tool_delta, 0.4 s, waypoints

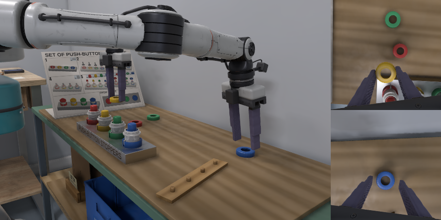R 230 288 788, 15 99 7, 42 0 -91, 69. L -183 224 1080, 0 100 1, 74 0 -67, 52. Base. Camera 344, 0 25 97, 100 0 0

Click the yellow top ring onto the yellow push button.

R500500500 L409566454500499500487 B500500500
